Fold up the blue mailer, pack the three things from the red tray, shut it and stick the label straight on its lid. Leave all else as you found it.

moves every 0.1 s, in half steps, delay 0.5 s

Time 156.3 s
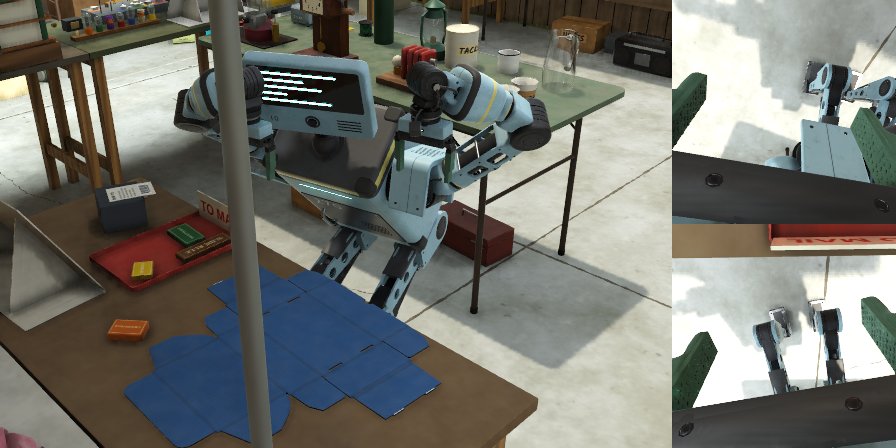C529 R446698673499600499417500556110e406679729 L545691652499600499417500556110e608673679

hold
R500496500 L500498500
R501490502e501490502 L501490502e501488504
R503480503e504480505 L501480502e504476507
R503472503e505470506 L501472502e502466509
R501466502e508464506 L501466502e503458510
R500458500498500501500e508460506 L501458502498500501500e503452510
R500450500e512454506 L501450502e502446512
R500446500e513452507 L501448502e499444511
R500450500e512454506 L500452500e498446510
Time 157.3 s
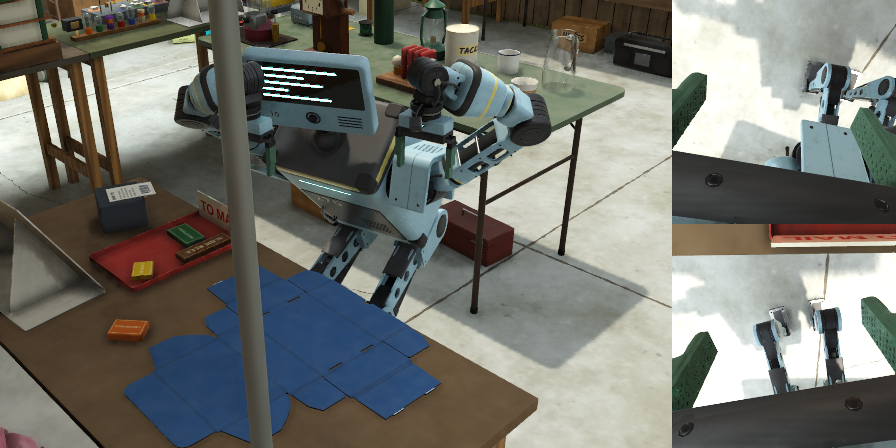C529 R447695674499600499417500556110e406677729 L545688652499600499417500556110e608670680

R500458500e509458505 L500458500e499450508
R500462500e508460506 L500460500e501452507
R500462500e505460506 L500462500e502454506
R500460500e507458505 L500460500e502452506
R500456500e509456505 L500456500e498450507
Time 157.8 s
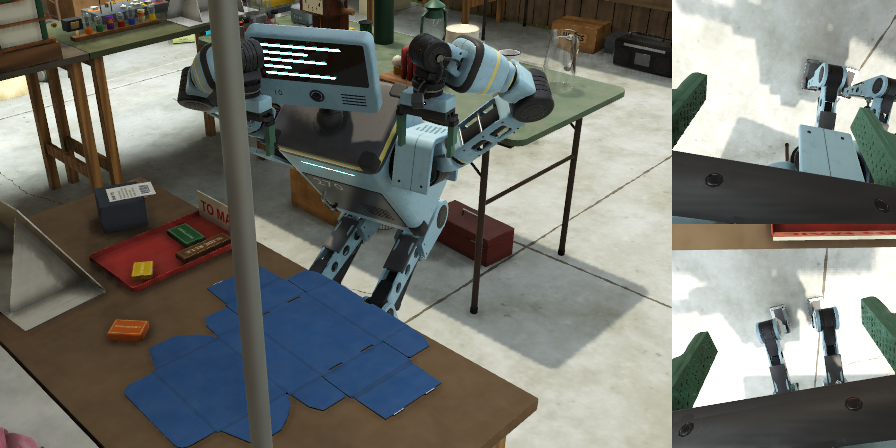C529 R447680674499600499417500556110e410663731 L545673652499600499417500556110e608654683

R499458498e509458505 L499458498e498452507
R499462498e508460506 L499462498e499456506
R500464500e507462505 L500464500e501458504
R500460500e508460504 L500460500e499456506
R500456500e509458505 L500456500e497454505
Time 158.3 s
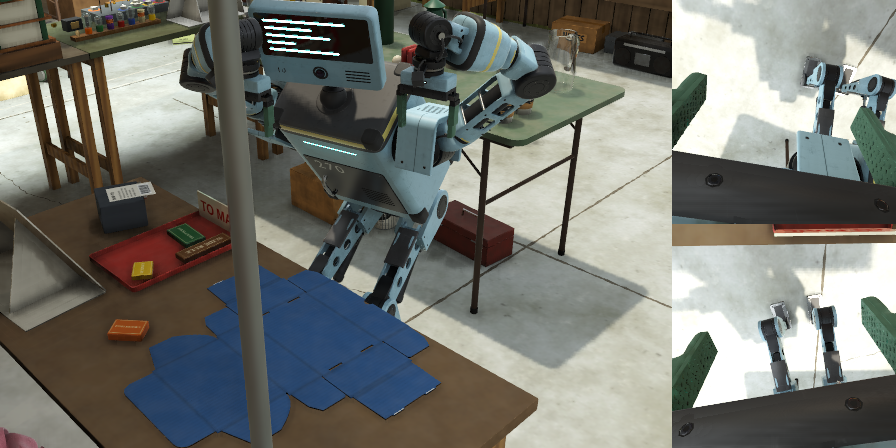C529 R447670674499600499417500556110e412654733 L545663652499600499417500556110e608643685

R500460500e509458505 L500458500e498456504
R500460500e509458505 L500458500e498458504
R499462498e508462504 L499462498e498460504
R499462498e507462502 L500464500e500460503
R499460498e508460504 L500460500e498458504
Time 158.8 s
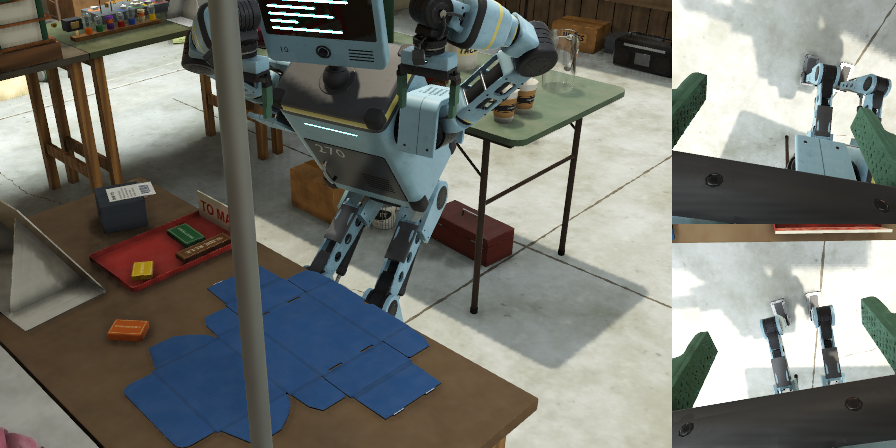C529 R447658674499600499417500556110e415640734 L545651652499600499417500556110e608628687

R500460500e507460505 L500460500e498458504
R500460500e508460504 L500460500e497458503
R500460500e508460504 L500460500e500460503
R500462500e508460504 L500460500e498460504
R500462500e507462502 L500462500e498460504
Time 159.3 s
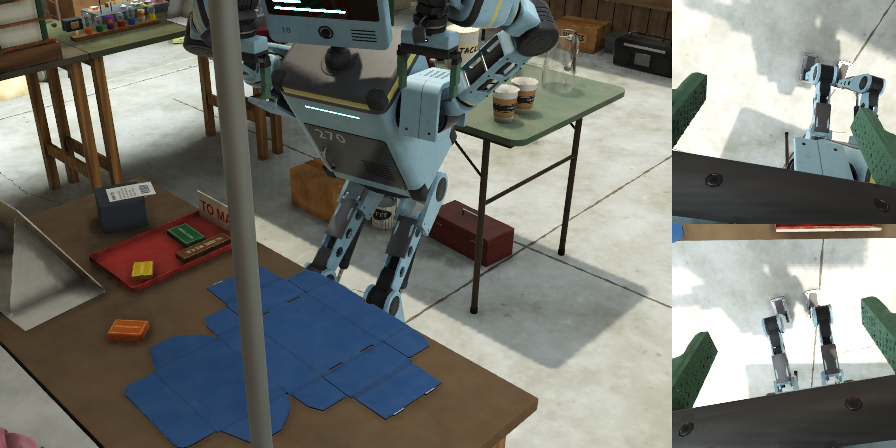C529 R447648674499600499417500556110e416632735 L545641652499600499417500556110e607619688

R500460500e507462502 L500462500e498458504
R500460500e508460504 L499462498e498458501
R499466498e505462503 L499464498e498460501
R499474498e501466504 L499472498e503462500
R499482498502500499500e500474503 L500482497e503470500
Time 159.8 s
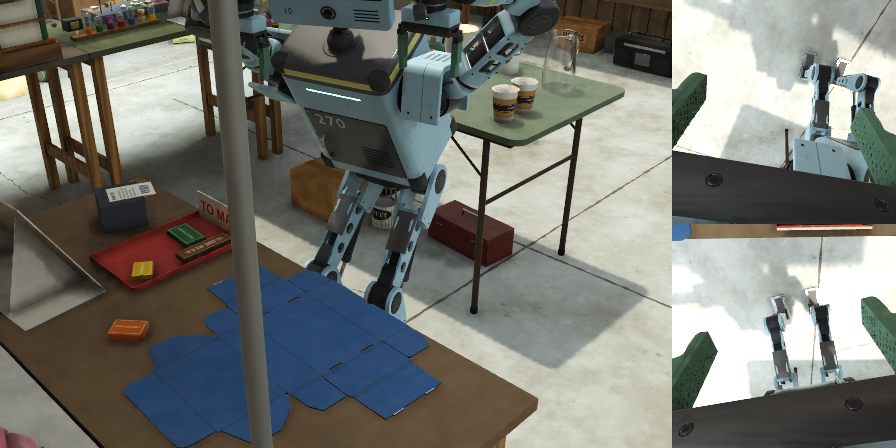C529 R447637674499600499417500556110e419620736 L545630652499600499418500557110e607608689

L500492497502500499500e500484497
R499500498
hold
hold
hold
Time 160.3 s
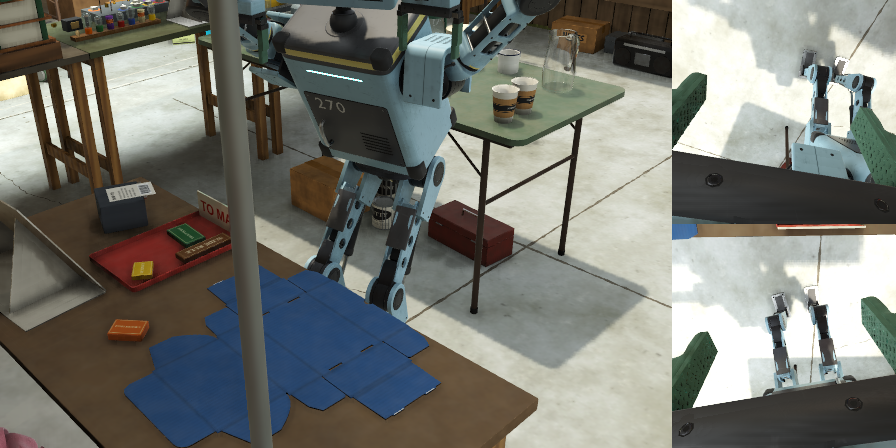C529 R447628674499600499417500556110e420610737 L545621652499600499418500557110e607597689

hold
L500500500
B501502499
B501505498
B502508498
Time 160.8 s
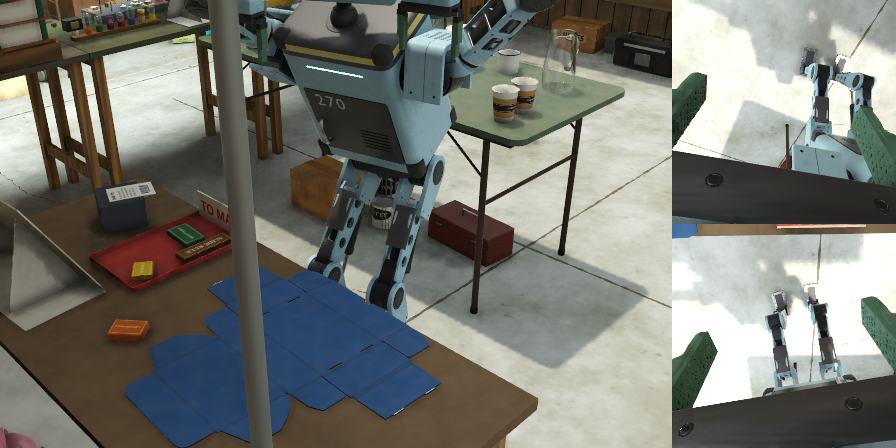C529 R446628673499600500417500556110e420609737 L545621652500600500418500557110e607595689

L502500499 B503511497
B503513496
B504516495
B505518495
B505521494
B506523493
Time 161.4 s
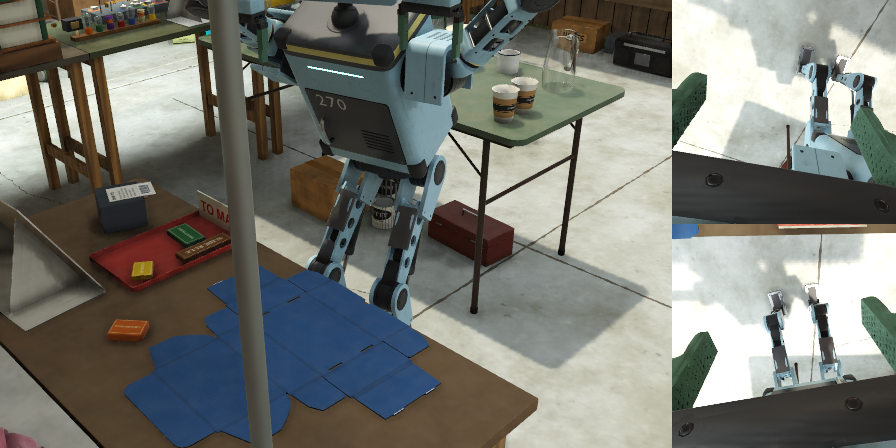C529 R447628672499600500417500556110e421609736 L545621650500600499418500557110e608595687

B507525492
B507527492
B508529491
B508531491
B508532490
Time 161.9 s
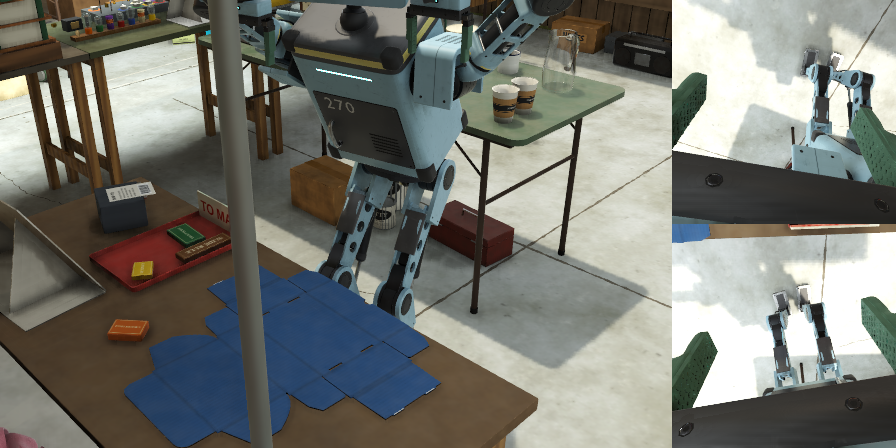C529 R452628666499600500418500558110e428609729 L550621642500600499419500559110e613595676

B509534490
B510535489
B510536489
B510537489
B510539488
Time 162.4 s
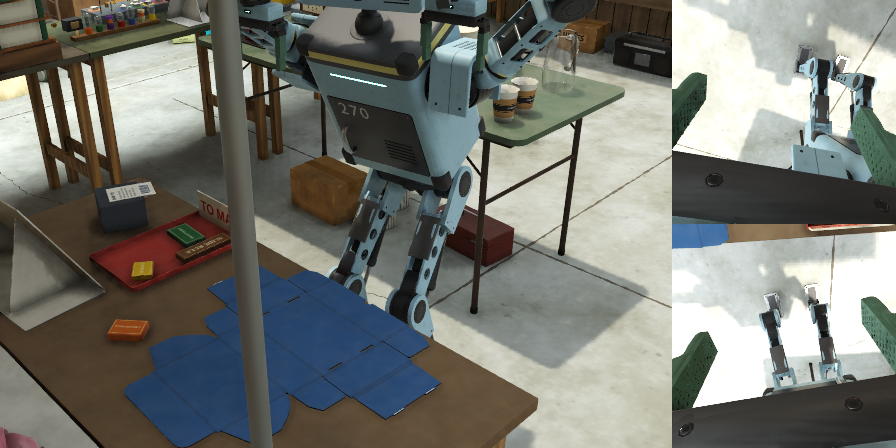C529 R459628656499600500420500560110e438609720 L556621628500600500421500561110e621595660

B510539488
B510539488
B511540488
B511540488
B510539488
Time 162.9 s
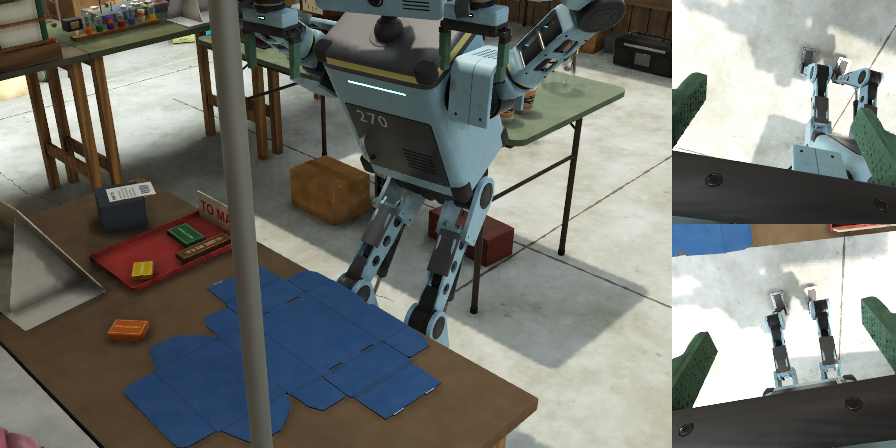C529 R468628643499600500423500564110e449609707 L563621611500600500424500565110e629595640

B510539488
B510538488
R500500500 B510537489
B510537489
B510536489
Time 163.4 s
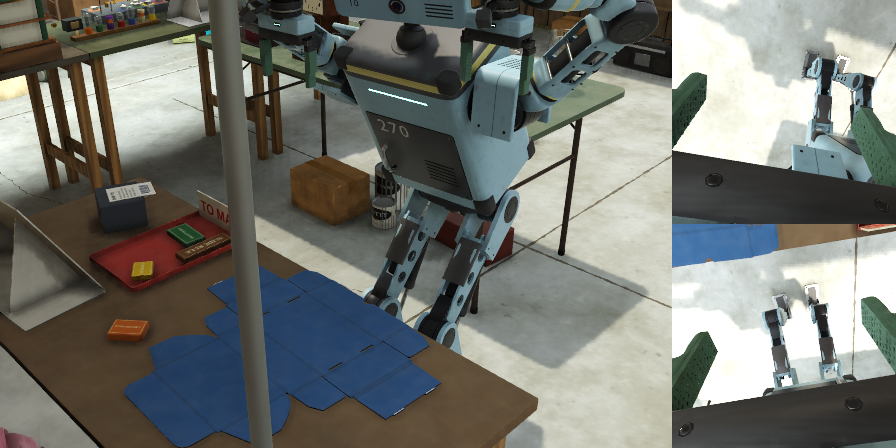C529 R475628630499600500426500567110e458609696 L570621594500600500426500568110e636595622

B509534490
B509533490
B508531490
B508530491
B507528492
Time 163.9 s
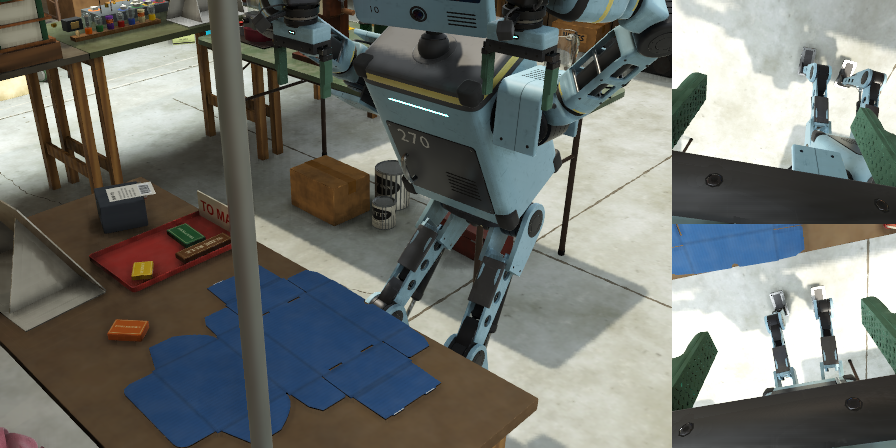C529 R483628615499600500429500570110e469609683 L576621576500600500429500571110e644595601

B507526492
B506523493
B505521494
B505519494
B505516495
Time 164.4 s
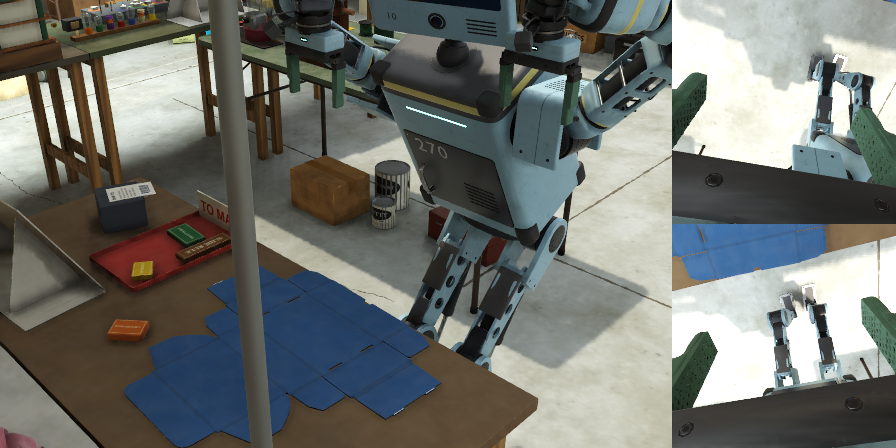C529 R489628603499600500431500573110e478609671 L580621559499600500432500574110e649595582

B504514496
B503511497
B502509497
B501506498
hold
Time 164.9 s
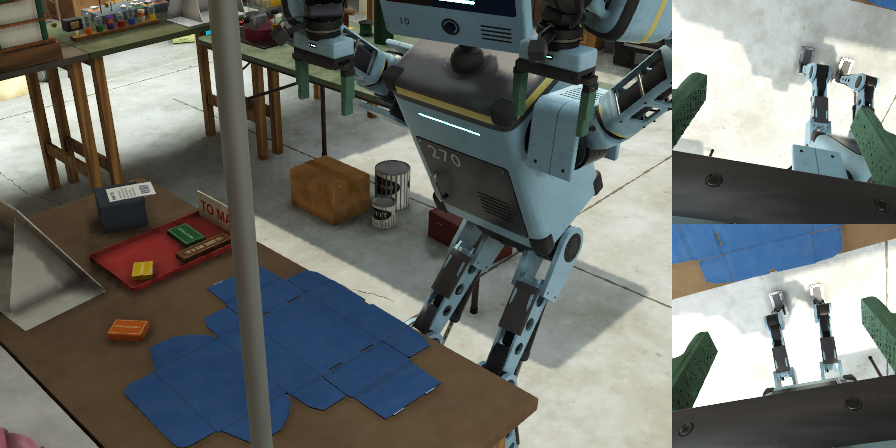C529 R494628593499600500433500575110e484609661 L583621547499600500434500575110e653595567

hold
hold
hold
hold
hold
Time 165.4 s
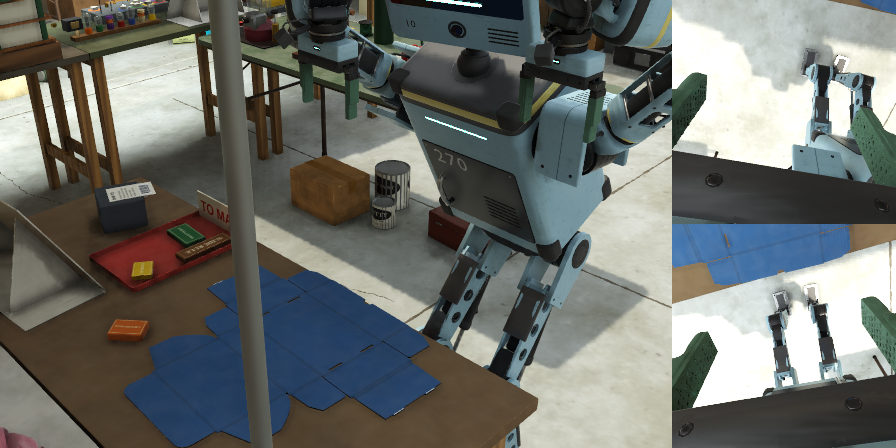C529 R495628589499600500434500575110e486609658 L584621543499600500435500576110e654595563

hold
hold
R505536509493512501460e474498531 L484520477491500518500
R511574517488524502460e450506559 L467542450483502537500
R515596524484532503460 L457554435478502549500
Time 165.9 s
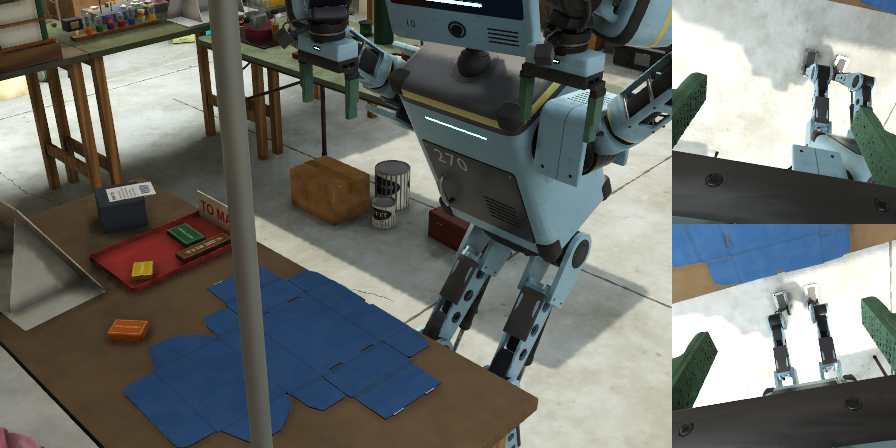C529 R495628590499600500434500575110e486609658 L584621543499600500435500576110e654595563

R516604526481534502474 L451558427473502556500
R516610529480538501500e445542553 L446564425471502560500
R514608527480540501500 L443564427468504559500
R513606528480540501500 L443564430467504558500e536644452
R512594527479540499500 L443558443467506548500e516640456
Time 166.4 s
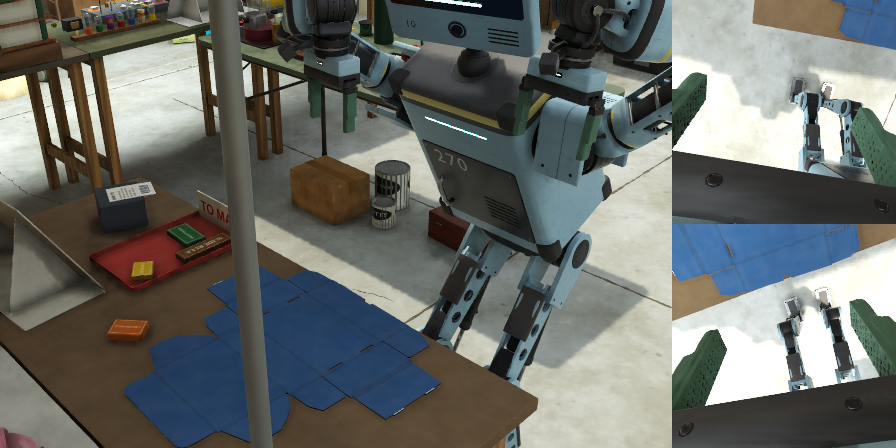C529 R496638592497600494443504582087e481609664 L580626536482598492436495577110e658600560

R507582525479538496500 L446552456468508537500
R503576523479536496500 L448550462468506531500
R503582526481540495500 L441554463463508530500e464656472
R507596531479546494500 L428566463452510526500e462644485
R511610532480552491500 L418576466442512524500e458630499
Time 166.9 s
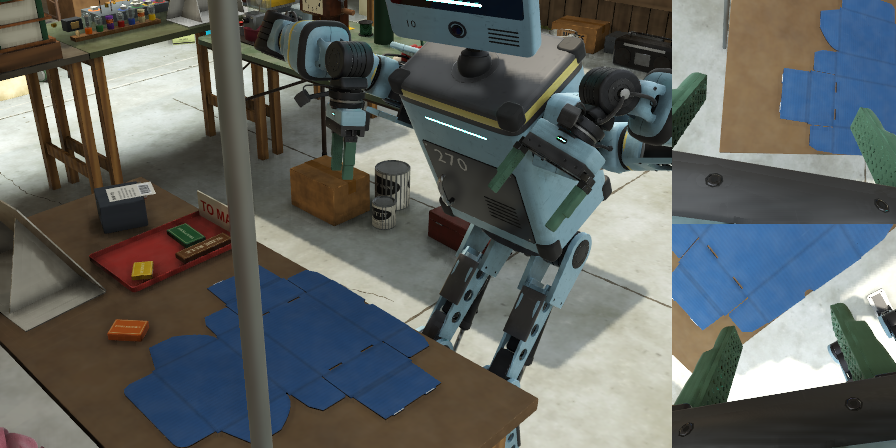C529 R500667599490597477476520595068e467618678 L566643516436570469444485581110e671631547

R516616539478554489500 L411578480433512516500e445628506
R517616543477554491500 L407580491431512507460e432628512
R519614546476554496500 L403586507440514500460e425610515
R521612545474552500500 L400592523455516493460
R511604530472542507500 L416580543492518484500
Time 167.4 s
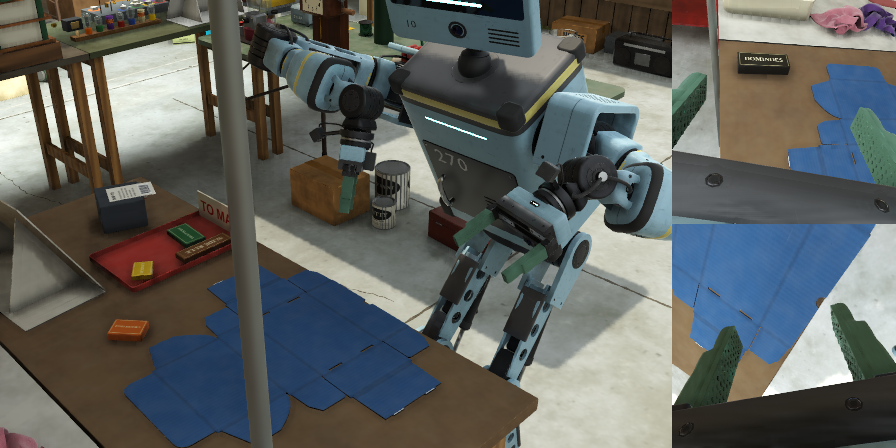C529 R502692607482591463515540591068e462627685 L549659505418535455454503589110e665669539

R495596509475530513500 L443566562531516475500
R482580491479516515500 L459554570557512469500
R475566479483506517500 L459550573571506470460
R478540482490500513500 L443556572578498475460
L423564570578490478460
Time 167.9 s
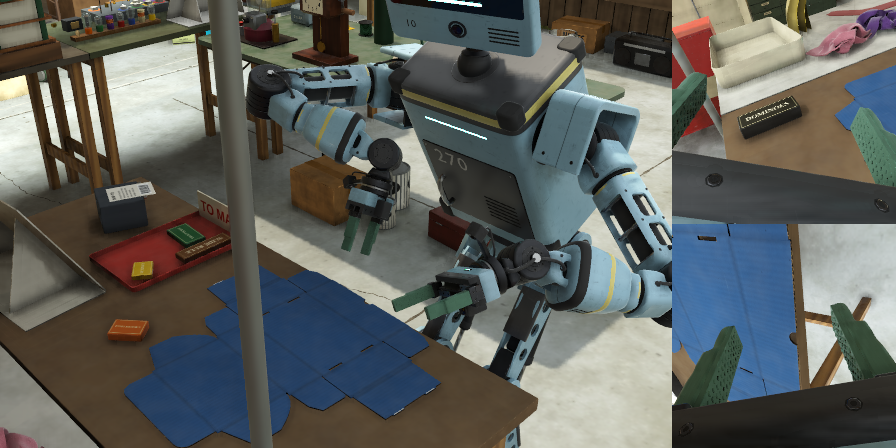C529 R507726619464581454556558559068e459656674 L522684508410514458468545584110e644700541

R497502500500500500500 L408566567575484478460
R500500500 L399566569568478473460
L400562579559476462472
L407552589553478451500
L424544600545472448500
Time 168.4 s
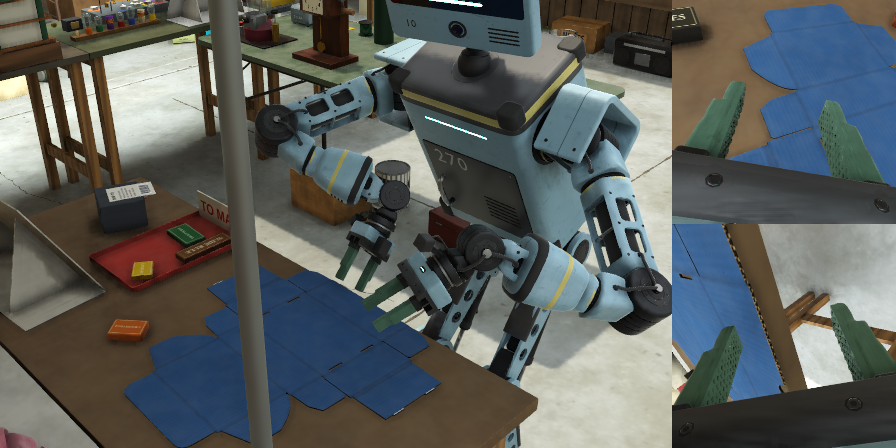C529 R502740616452570447553571547068e462670670 L506700527417553484475489596043e622702538

L445542607537464447500
L465550590524466457500e412480556
L478560567516472469500e447496546
Re500494497 L491568536509484482500e480514532
L497568513503494495500e502522519
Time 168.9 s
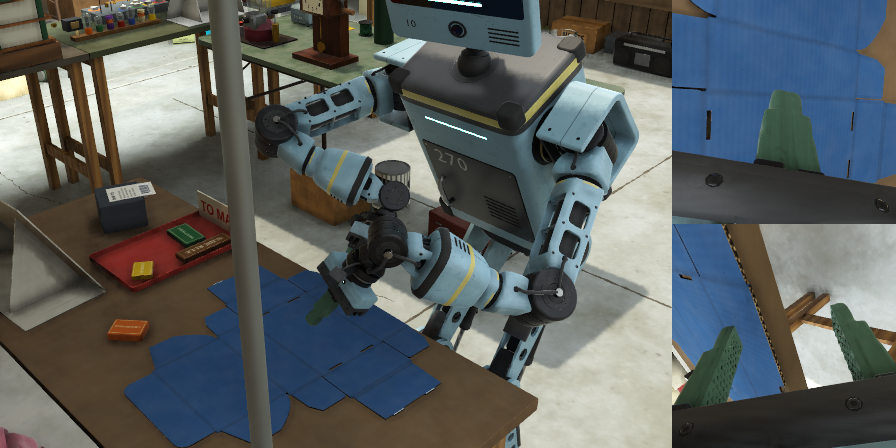C529 R502740615452571447553571546068e462670670 L482715547440580505447456573000e589704547

L500546500
L500518500
hold
L500500500
hold
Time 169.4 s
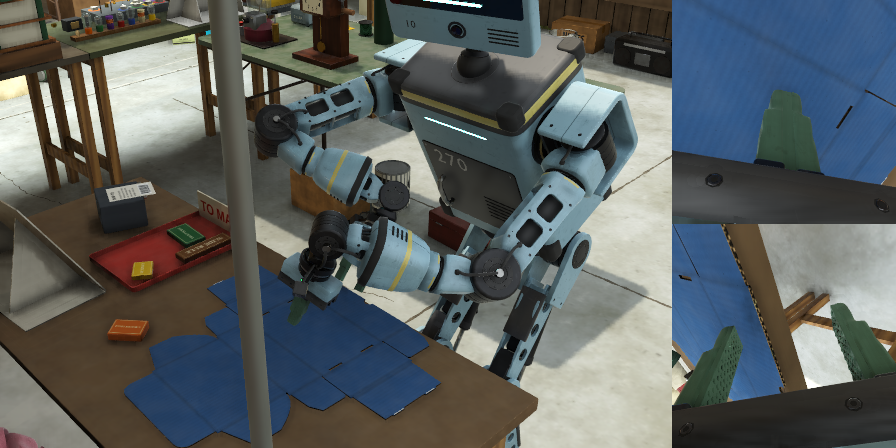C529 R502740616453571447553571547068e462670669 L475731565465593510420465549000e567700560

L500506497
L502510496
L503514495
L503514497
L503516497
L503514497
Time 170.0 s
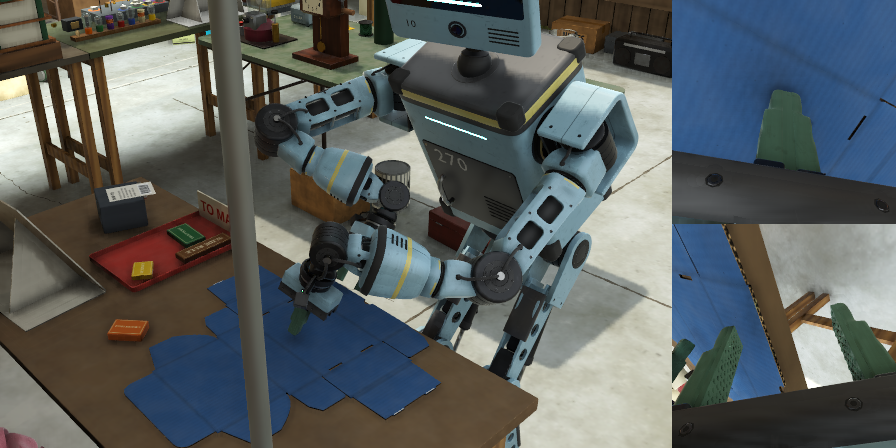C529 R502740616452571447553571547068e462670669 L475735566465593510420465549000e568703561

L508514504
L519512513
L529510526
L535510533
L532510533
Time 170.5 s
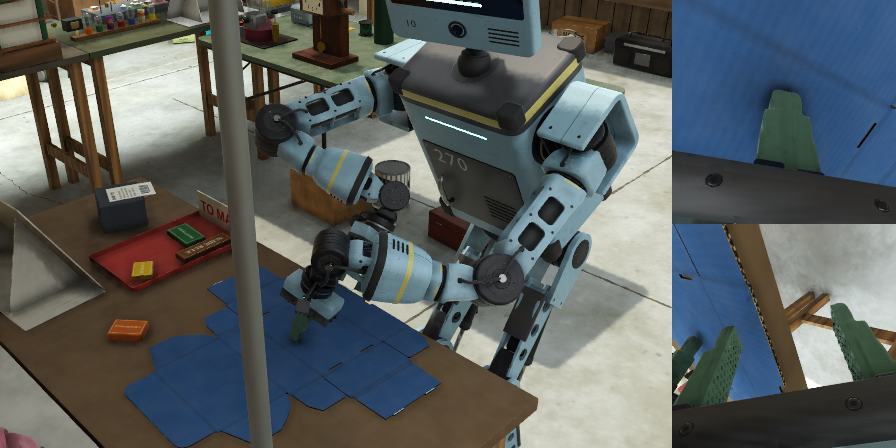C529 R502740616452571447553571547068e462670669 L475738565465593510420465549000e569704561

L527512530
L518510519
L510510510
hold
hold
